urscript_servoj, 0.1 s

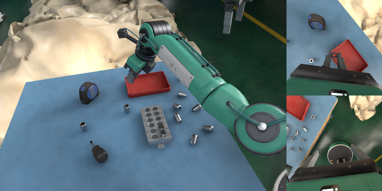R joints 82 8 -64 83 78 -114 71, 602 27 220, 0 0 -100, 0 -100 0, 110. L joints 62 27 -43 66 41 -79 22, 841 300 85, 50 1 -87, 0 -100 -1, 20. Torso joints 574. Camera 388 816 545, 49 -61 -62, -82 -57 -7
servoj([1.4285, 0.1424, -1.1119, 1.4528, 1.3602, -1.9836, 1.2326]) # right
rq_move(0) # right
servoj([1.0788, 0.4788, -0.7570, 1.1599, 0.7077, -1.3726, 0.3848]) # left
rq_move(210) # left
set_torso([0.574])

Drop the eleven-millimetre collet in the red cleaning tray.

servoj([1.0490, 0.4511, -0.7723, 1.2696, 0.6687, -1.4349, 0.4855]) # left
rq_move(255) # left
